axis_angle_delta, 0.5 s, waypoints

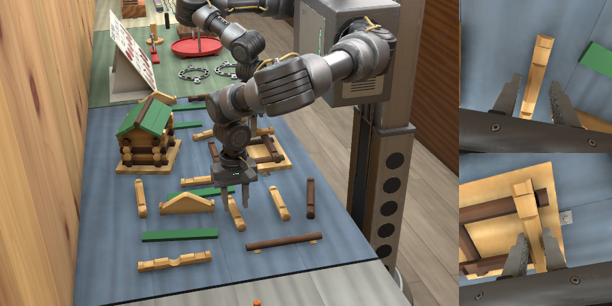R 302 -57 59, 1 0 -100, 1 -100 0, 21. L 432 309 46, 0 0 -100, 100 5 0, 40. Base. Camera 634 1430 838, -15 -86 -49, -98 19 -4

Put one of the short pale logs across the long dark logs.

right position: -0.1 0.0 -1.5; rotation: 0.49 0.64 -0.58 0.9; gripper: 0.0
left position: 0.0 -1.1 -3.1; rotation: -0.53 -0.85 0.03 0.6
base: 0.0 0.0 0.0
